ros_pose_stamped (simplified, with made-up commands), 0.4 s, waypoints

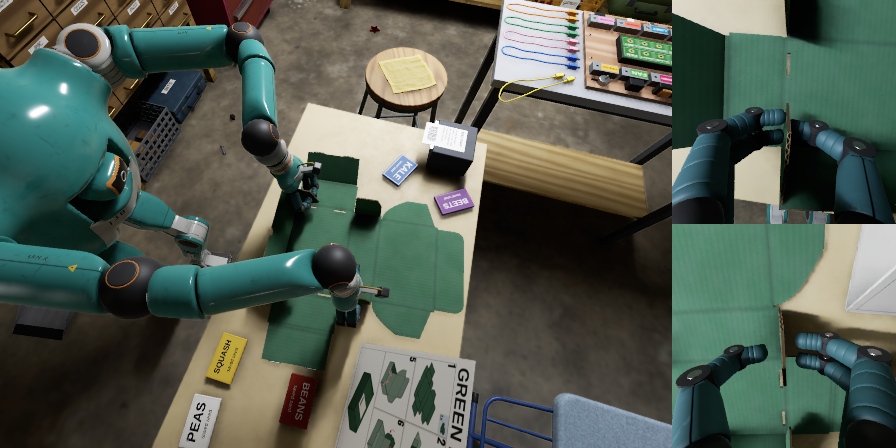R 737 -124 48, 19 1 -98, 3 -100 -1, 27, tips 0 -25 130, 12 19 131, -12 19 131. L 585 112 45, 38 1 -93, 3 -100 0, 0, tips 0 11 130, 12 -6 131, -12 -6 131. Base. Camera 724 -275 769, -8 41 -91, 98 19 0
right_pose: {position: {x: 0.7374, y: -0.1241, z: 0.0476}, orientation: {x: -0.995, y: -0.013, z: -0.094, w: 0.005}}
right_gripper: {position: 0.0268}
right_thumb: {thumb_x: 0.0000, thumb_y: -0.0250, thumb_z: 0.1299}
right_index: {index_x: 0.0115, index_y: 0.0187, index_z: 0.1308}
right_middle: {middle_x: -0.0115, middle_y: 0.0192, middle_z: 0.1307}
left_pose: {position: {x: 0.5847, y: 0.1124, z: 0.0453}, orientation: {x: -0.981, y: -0.013, z: -0.192, w: 0.003}}
left_gripper: {position: 0.0001}
left_thumb: {thumb_x: 0.0000, thumb_y: 0.0113, thumb_z: 0.1304}
left_index: {index_x: 0.0115, index_y: -0.0057, index_z: 0.1314}
left_middle: {middle_x: -0.0115, middle_y: -0.0062, middle_z: 0.1311}
base: {forward: 0.0000, left: 0.0000, turn_left: 0.000}

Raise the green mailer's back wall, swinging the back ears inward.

right_pose: {position: {x: 0.7373, y: -0.1241, z: 0.0470}, orientation: {x: -0.996, y: -0.013, z: -0.094, w: 0.005}}
right_gripper: {position: 0.0131}
right_thumb: {thumb_x: 0.0000, thumb_y: -0.0177, thumb_z: 0.1300}
right_index: {index_x: 0.0115, index_y: 0.0108, index_z: 0.1309}
right_middle: {middle_x: -0.0115, middle_y: 0.0113, middle_z: 0.1308}
left_pose: {position: {x: 0.5920, y: 0.1123, z: 0.0268}, orientation: {x: -0.994, y: -0.014, z: -0.108, w: 0.004}}
left_gripper: {position: 0.0000}
left_thumb: {thumb_x: 0.0000, thumb_y: -0.0083, thumb_z: 0.1147}
left_index: {index_x: 0.0115, index_y: 0.0108, index_z: 0.1190}
left_middle: {middle_x: -0.0115, middle_y: 0.0102, middle_z: 0.1193}
